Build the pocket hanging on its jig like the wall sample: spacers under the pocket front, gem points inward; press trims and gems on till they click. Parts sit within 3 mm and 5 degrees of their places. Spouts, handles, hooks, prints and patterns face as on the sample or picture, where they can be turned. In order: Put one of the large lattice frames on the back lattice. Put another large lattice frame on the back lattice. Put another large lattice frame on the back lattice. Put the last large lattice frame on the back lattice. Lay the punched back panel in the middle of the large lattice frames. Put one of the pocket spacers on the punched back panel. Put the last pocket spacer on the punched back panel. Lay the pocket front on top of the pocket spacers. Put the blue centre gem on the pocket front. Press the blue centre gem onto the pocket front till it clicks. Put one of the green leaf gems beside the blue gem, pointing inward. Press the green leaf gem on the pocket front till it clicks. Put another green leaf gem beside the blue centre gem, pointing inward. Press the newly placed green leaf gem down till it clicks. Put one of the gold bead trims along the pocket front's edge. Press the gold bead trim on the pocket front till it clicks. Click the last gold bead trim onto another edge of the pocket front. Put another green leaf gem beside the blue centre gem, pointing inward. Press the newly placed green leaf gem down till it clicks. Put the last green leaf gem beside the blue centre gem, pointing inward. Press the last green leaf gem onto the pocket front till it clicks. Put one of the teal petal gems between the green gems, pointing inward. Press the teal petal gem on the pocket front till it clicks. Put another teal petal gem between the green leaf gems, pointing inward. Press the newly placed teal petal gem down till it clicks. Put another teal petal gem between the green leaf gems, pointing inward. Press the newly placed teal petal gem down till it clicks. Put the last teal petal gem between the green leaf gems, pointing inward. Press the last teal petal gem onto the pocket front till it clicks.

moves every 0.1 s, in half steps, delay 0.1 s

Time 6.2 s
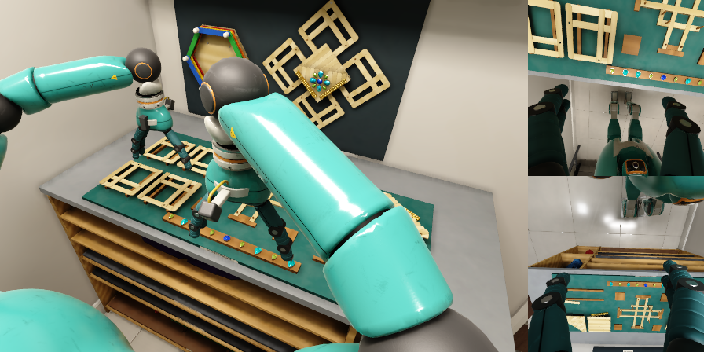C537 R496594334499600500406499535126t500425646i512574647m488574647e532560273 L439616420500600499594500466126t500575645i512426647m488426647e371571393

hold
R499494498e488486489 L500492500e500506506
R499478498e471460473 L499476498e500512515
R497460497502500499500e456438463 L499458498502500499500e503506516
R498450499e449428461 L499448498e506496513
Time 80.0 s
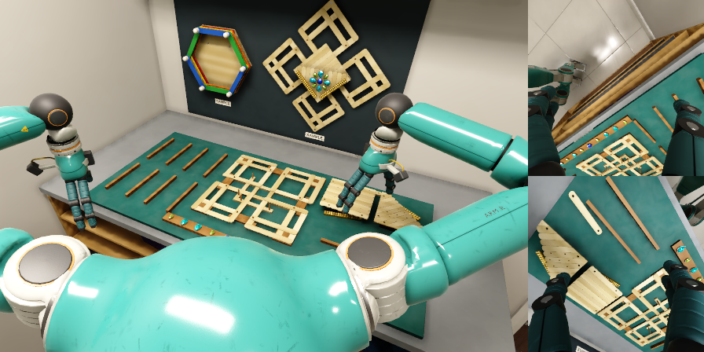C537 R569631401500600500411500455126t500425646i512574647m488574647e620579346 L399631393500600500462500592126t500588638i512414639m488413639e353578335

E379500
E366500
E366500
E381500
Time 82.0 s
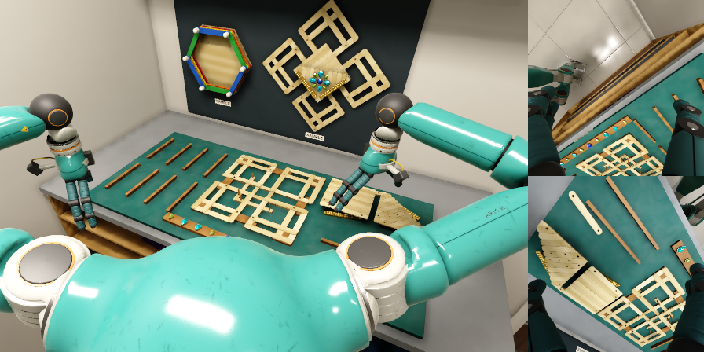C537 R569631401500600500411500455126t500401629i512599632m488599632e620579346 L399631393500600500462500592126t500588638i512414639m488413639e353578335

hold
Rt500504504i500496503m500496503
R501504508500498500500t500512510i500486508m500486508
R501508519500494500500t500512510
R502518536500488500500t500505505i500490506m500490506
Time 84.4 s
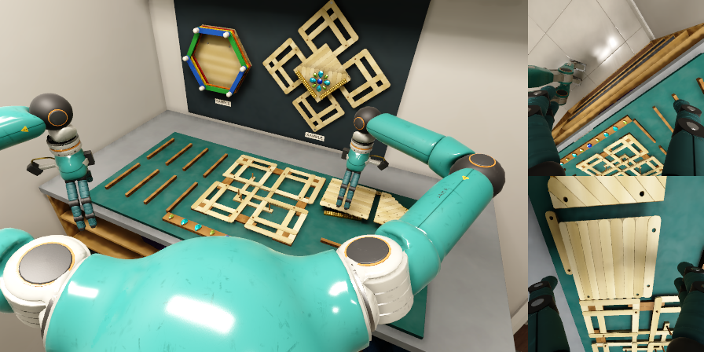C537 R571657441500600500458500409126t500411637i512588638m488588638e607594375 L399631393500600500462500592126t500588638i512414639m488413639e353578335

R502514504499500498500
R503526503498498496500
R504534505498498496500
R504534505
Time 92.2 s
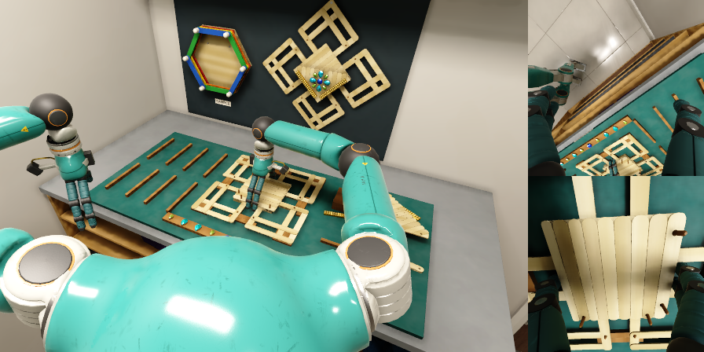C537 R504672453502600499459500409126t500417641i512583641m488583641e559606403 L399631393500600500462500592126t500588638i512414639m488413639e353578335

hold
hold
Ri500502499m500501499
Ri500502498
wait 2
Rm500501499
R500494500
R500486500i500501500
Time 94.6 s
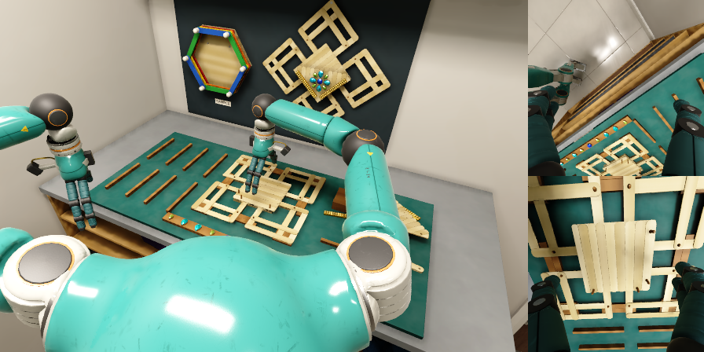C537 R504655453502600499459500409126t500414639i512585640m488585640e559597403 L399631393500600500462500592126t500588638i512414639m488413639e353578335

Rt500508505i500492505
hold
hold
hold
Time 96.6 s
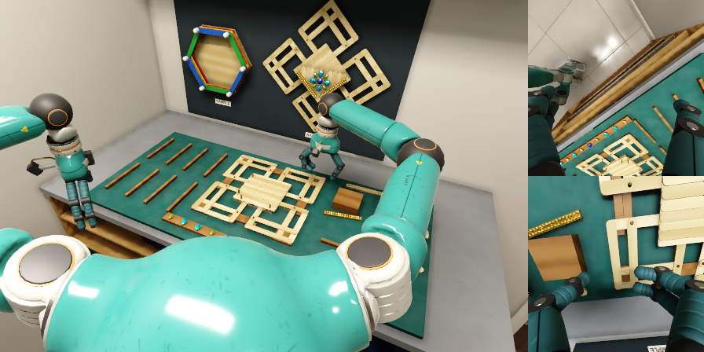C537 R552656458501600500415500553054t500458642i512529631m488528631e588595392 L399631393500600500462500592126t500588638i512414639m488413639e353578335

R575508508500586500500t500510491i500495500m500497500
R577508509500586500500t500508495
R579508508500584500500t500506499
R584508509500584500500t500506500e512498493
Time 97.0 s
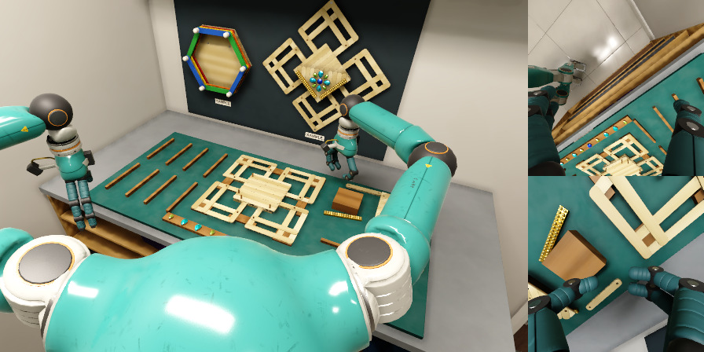C537 R568657460501600500465500594035t500470630i512523631m488522631e593596389 L399631393500600500462500592126t500588638i512414639m488413639e353578335

R591512510500580500500t500505500
R591514510500572500500t500505498i500498499m500498499
R570528508500550500500t500502500i500499500m500499500
R544538506500526500500t500500499i500498499
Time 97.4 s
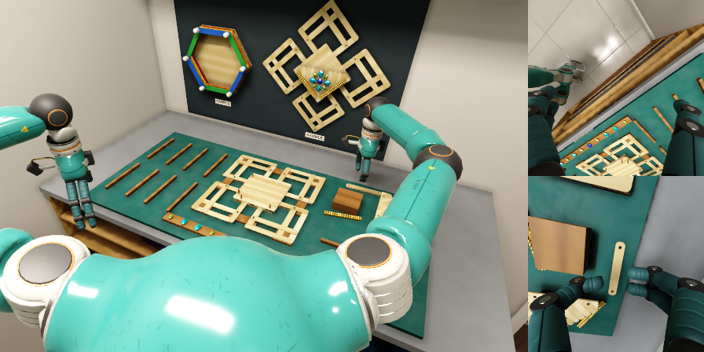C537 R587660462502600499524500597028t500477629i512522631m488522631e595597388 L399631393500600500462500592126t500588638i512414639m488413639e353578335

R520536502500510500500t500500501i500501500m500501500
R505524502i500501500m500501500
R500514500
hold
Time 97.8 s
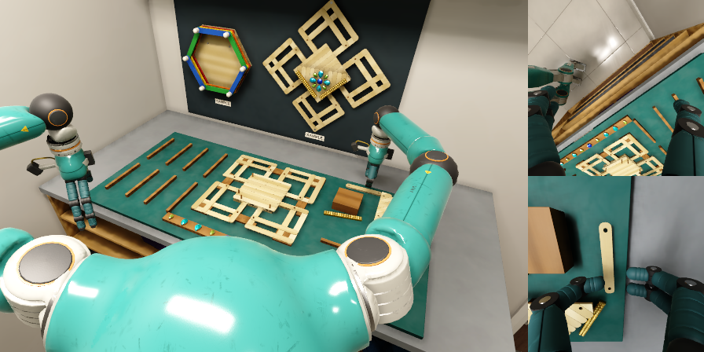C537 R593667462501600499536501593027t500477629i512521630m488521630e594601388 L399631393500600500462500592126t500588638i512414639m488413639e353578335

hold
hold
hold
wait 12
R498508494500502500500
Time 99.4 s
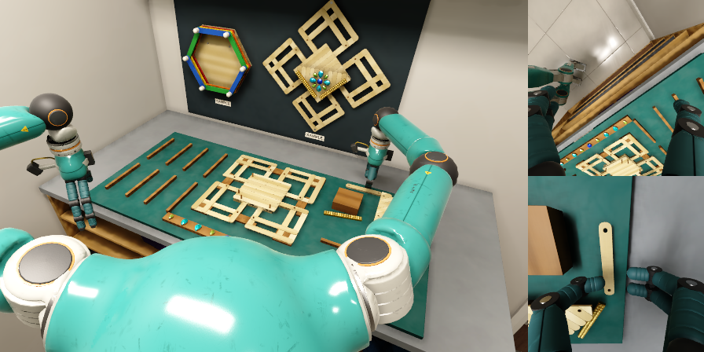C537 R593667462501600499535500594027t500478630i512522630m488522630e595601388 L399631393500600500462500592126t500588638i512414639m488413639e353578335

R497516486501504502500
R498520486
R500522489501502502500
R498514494
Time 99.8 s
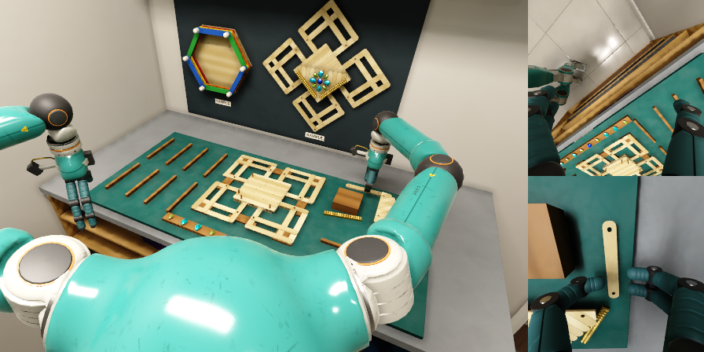C537 R593670460501600499537500593027t500478630i512522630m488522630e597602386 L399631393500600500462500592126t500588638i512414639m488413639e353578335

hold
hold
hold
R502502499
R502506499502498499500
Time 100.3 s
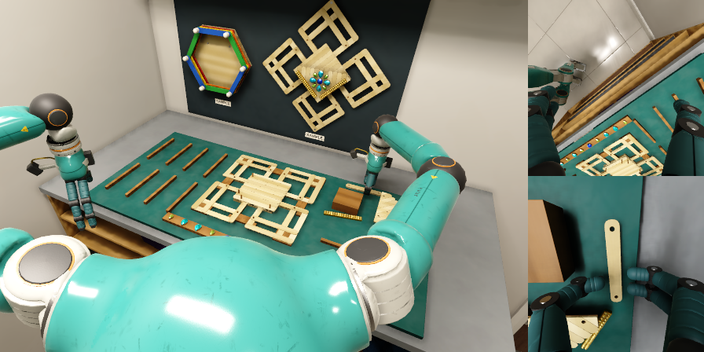C537 R592672459500600500538500593027t500478630i512522630m488522630e598603385 L399631393500600500462500592126t500588638i512414639m488413639e353578335

R502508499
R500508500
R500510500
R500510500
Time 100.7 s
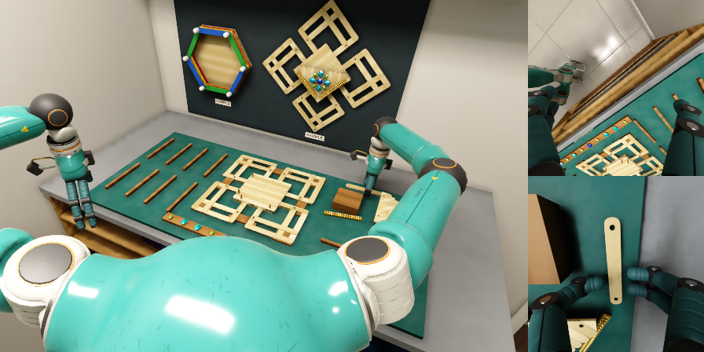C537 R593674459500600500537499593027t500478630i512522630m488522630e598603385 L399631393500600500462500592126t500588638i512414639m488413639e353578335

R500510500
R500510500
R500510500
R500500500
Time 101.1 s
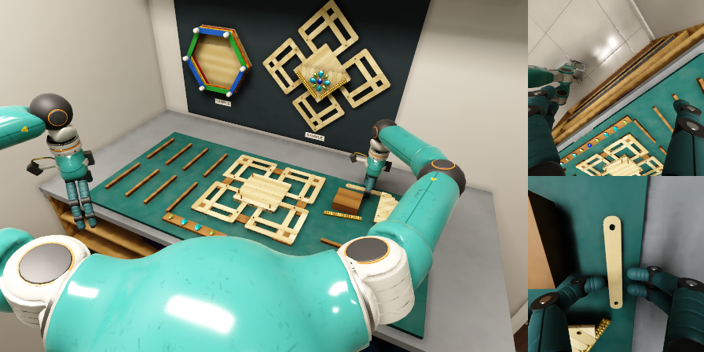C537 R593675459500600500537500593027t500478630i512522630m488522630e598604385 L399631393500600500462500592126t500588638i512414639m488413639e353578335

hold
Rt500499500
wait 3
R499498503
R499496503499502503500t500504500i500496500m500496500
R498496501t500505500m500495500
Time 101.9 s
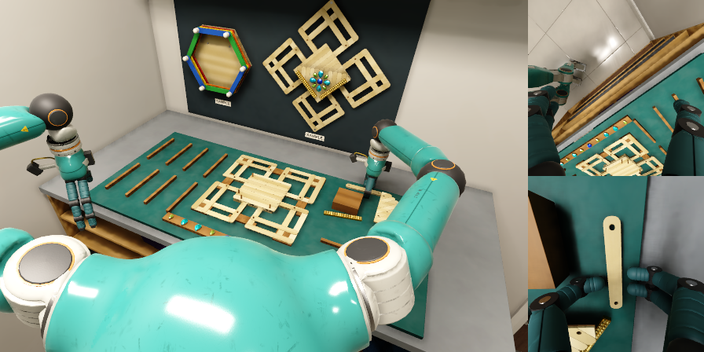C537 R593675459500600500537500593027t500477629i512522630m488522630e598604385 L399631393500600500462500592126t500588638i512414639m488413639e353578335

R500498500500500500500i500495500
R500500500t500503500i500495500m500495500
Rt500502500i500495500m500495500
Rt500503500i500495500m500495500
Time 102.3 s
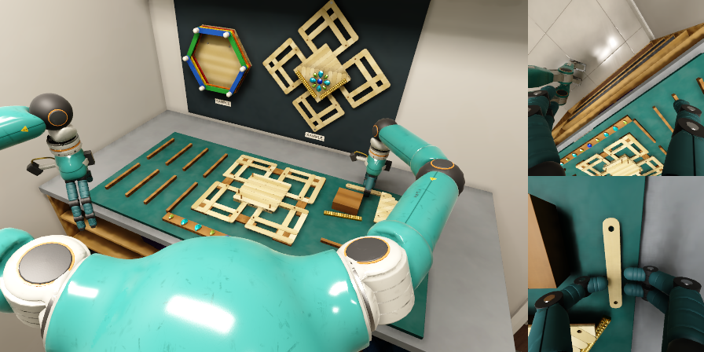C537 R592675460500600500537500593018t500482629i512517630m488517630e598604386 L399631393500600500462500592126t500588638i512414639m488413639e353578335

Rt500503500i500495500m500495500
Rt500499500i500495500m500498500
Rt500500499i500499499m500499499
Rt500502498i500499499m500498499
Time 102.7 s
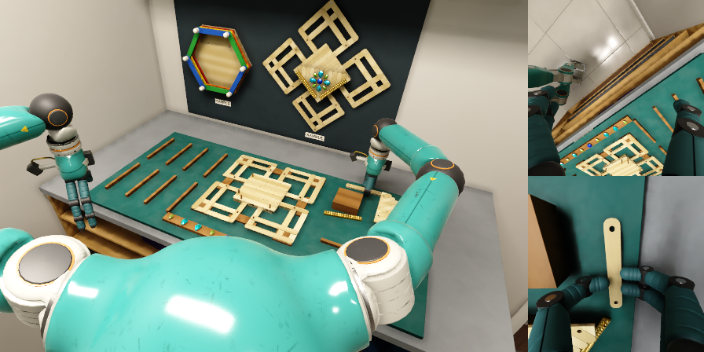C537 R592675460500600500537500593012t500483630i512513631m488513631e598604386 L399631393500600500462500592126t500588638i512414639m488413639e353578335

Rt500503498
Rt500504498i500499499m500498499
Rt500504499
Ri500498499m500497499
hold
R500500500
R500492500
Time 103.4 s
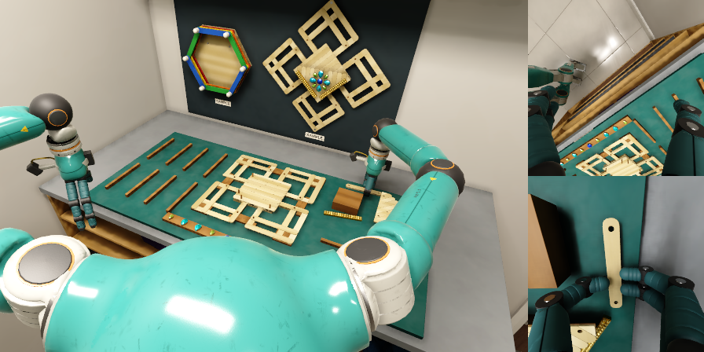C537 R592675459500600500537500593012t500483629i512513630m488513630e598604385 L399631393500600500462500592126t500588638i512414639m488413639e353578335

R500480500
R500458500
R496440500
R474434494
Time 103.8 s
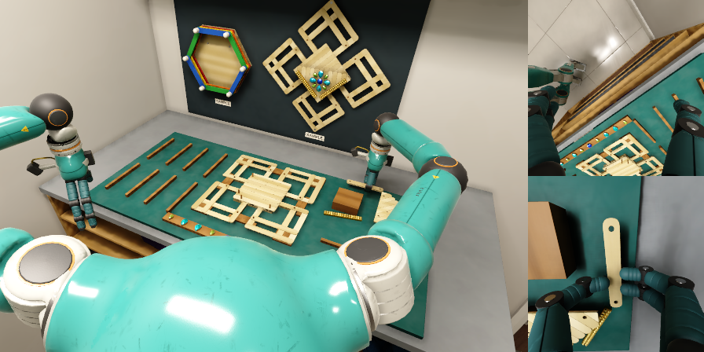C537 R592668460500600500537500593012t500483630i512513630m488513630e598602385 L399631393500600500462500592126t500588638i512414639m488413639e353578335

R449438486
R420462479498502501500
R401486476e496484502
R392500473t500504498i500497499m500496499
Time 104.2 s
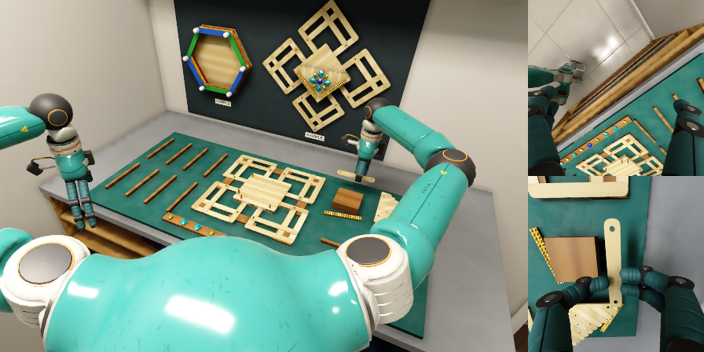C537 R582658457500600500538500593012t500483630i512512630m488513631e600597384 L399631393500600500462500592126t500588638i512414639m488413639e353578335

R392500473497502499500
R392502473
R392500473t500504498i500498500m500494497
R392500473e467496524
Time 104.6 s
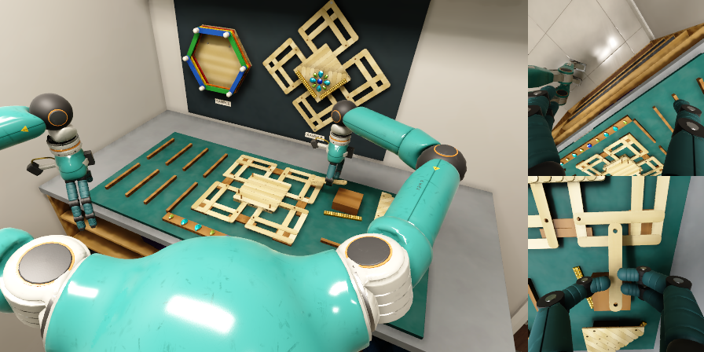C537 R556658450501600499539500592010t500484629i512510629m488513632e596596387 L399631393500600500462500592126t500588638i512414639m488413639e353578335

R391500471498502501500
R391500471
R392502473
R394500474
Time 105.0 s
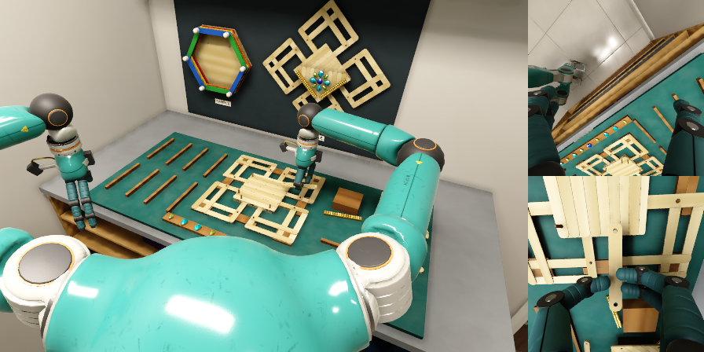C537 R532658444501600499540500592009t500485629i512508629m488513632e587596393 L399631393500600500462500592126t500588638i512414639m488413639e353578335

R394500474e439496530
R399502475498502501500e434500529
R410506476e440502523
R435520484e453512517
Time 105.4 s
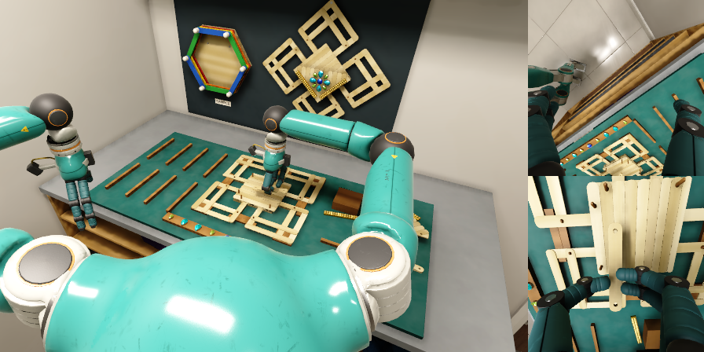C537 R512658439501600499540501591009t500485629i512508629m488513632e574596399 L399631393500600500462500592126t500588638i512414639m488413639e353578335

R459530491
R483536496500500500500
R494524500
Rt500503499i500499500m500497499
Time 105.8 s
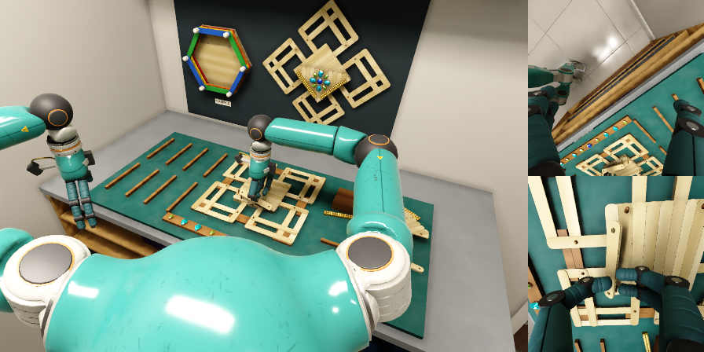C537 R502664437501600499541501591004t500487628i512508629m488509629e567599402 L399631393500600500462500592126t500588638i512414639m488413639e353578335

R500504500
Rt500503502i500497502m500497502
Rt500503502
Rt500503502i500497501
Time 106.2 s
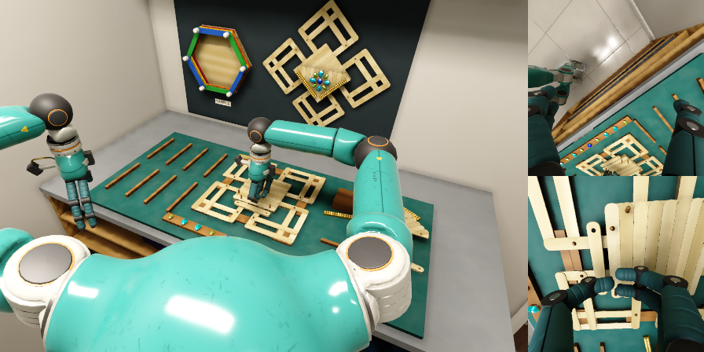C537 R501665437501600499541501591000t500490628i512507630m488506630e567600402 L399631393500600500462500592126t500588638i512414639m488413639e353578335

R497500499t500494501i500509500m500509501
R491504495t500489500i500513500m500513500
R483506490t500490500i500512500
R477508486500498500500
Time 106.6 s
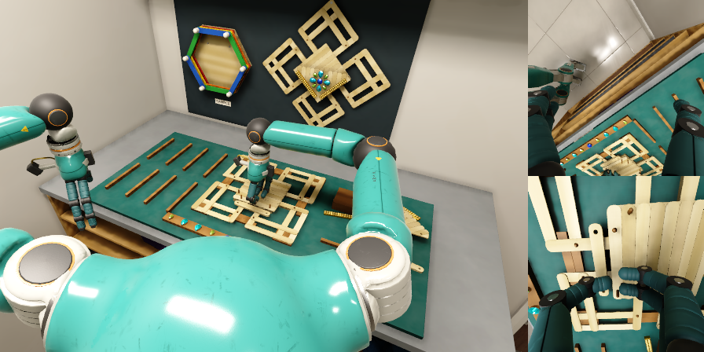C537 R501665436501600499541501591007t500487630i512511631m488511631e566600402 L399631393500600500462500592126t500588638i512414639m488413639e353578335

R474508485
R479508485500498500500
R485506489
R491504495
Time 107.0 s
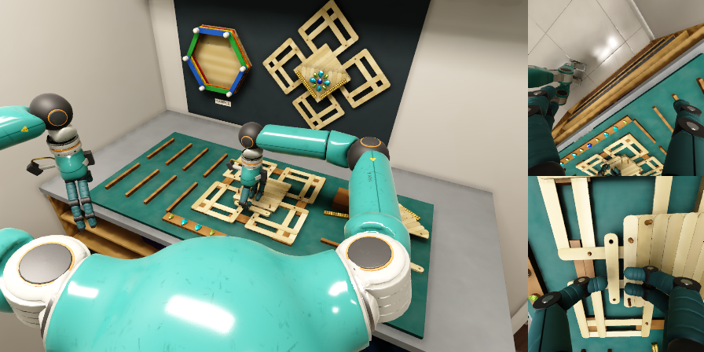C537 R495667433501600499539501592020t500481630i512518631m488518631e563602403 L399631393500600500462500592126t500588638i512414639m488413639e353578335

hold
R500500500
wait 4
R500502500
R500506500
R500510500
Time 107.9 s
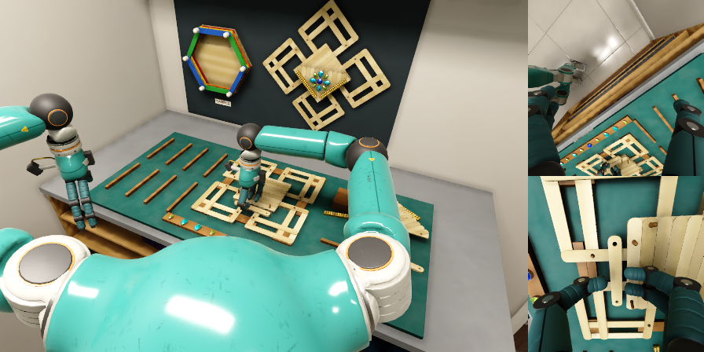C537 R495667433501600499539501592020t500481630i512518631m488518631e563602403 L399631393500600500462500592126t500588638i512414639m488413639e353578335

R500510500
R500510500
R500510500
R500510500
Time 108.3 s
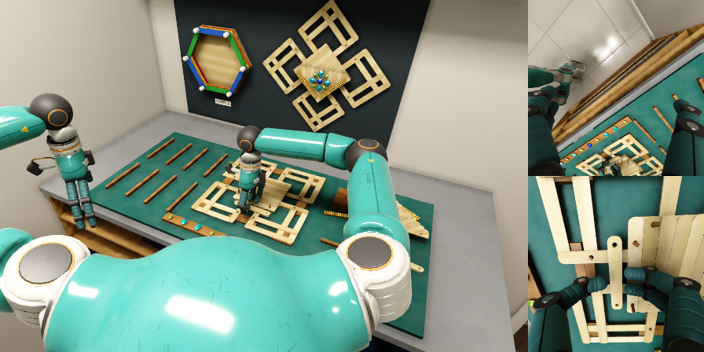C537 R495670432501600499539501592020t500481630i512518631m488518631e563603403 L399631393500600500462500592126t500588638i512414639m488413639e353578335

R500508500
R499506498
R499506498
R500506500
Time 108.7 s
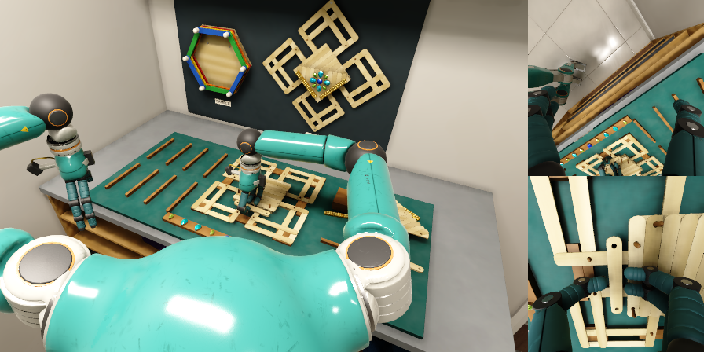C537 R495671432501600499539501592020t500481630i512518631m488518631e563604403 L399631393500600500462500592126t500588638i512414639m488413639e353578335

R500500500
R500498500500500500500
hold
R500500500
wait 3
R499500498
R497500497
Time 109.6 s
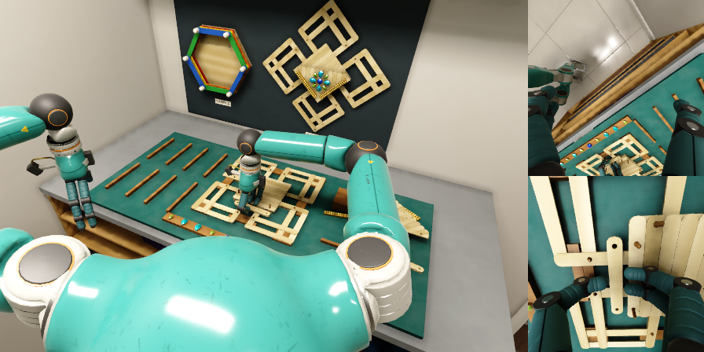C537 R494671432501600499539500592020t500481630i512518631m488518630e563604403 L399631393500600500462500592126t500588638i512414639m488413639e353578335

R495500493
R496500491
R497500493
R497500493
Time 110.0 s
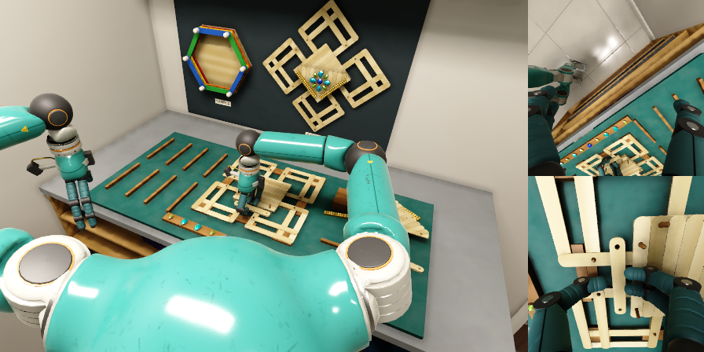C537 R494671431501600499539500592020t500481630i512518631m488518631e562604403 L399631393500600500462500592126t500588638i512414639m488413639e353578335

R497502493
R497502493
R498502496
R499504498
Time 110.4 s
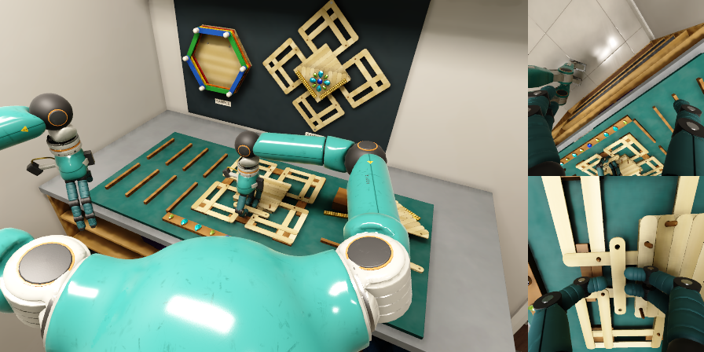C537 R493671430501600499539500592020t500481630i512518631m488518631e562604403 L399631393500600500462500592126t500588638i512414639m488413639e353578335

hold
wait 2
R500502500
Rt500506500i500496500m500496500
R500502500i500495500m500495500
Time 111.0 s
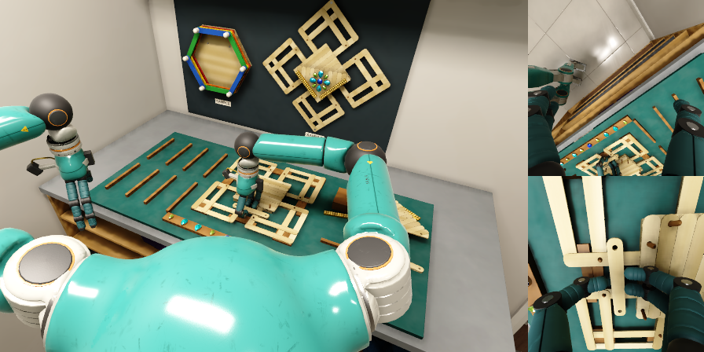C537 R493672429501600499539500592020t500481630i512518631m488518631e562605403 L399631393500600500462500592126t500588638i512414639m488413639e353578335

Rt500506500i500495500
Rt500499500i500499500m500499500
Rt500501498i500499499m500499499
Rt500502497i500498498m500498498
Rt500503498
Rt500503499m500498499
